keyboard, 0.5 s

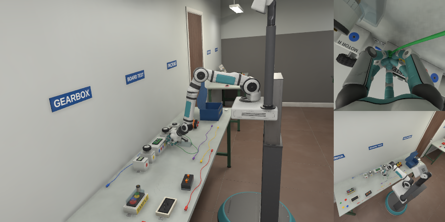R -50 793 1824, -61 64 47, -74 -25 -62, 5, tips 0 -15 144, 16 1 144, 6 6 141, -5 7 142, -4 -4 140. Base. Camera 843, -2 28 96, 100 8 0

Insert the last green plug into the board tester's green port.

> d7 f3 s3 k1 e3 z4 thumb 0 -14 7 index 19 -2 10 middle 8 11 9 ring -9 12 9 little -11 -6 7
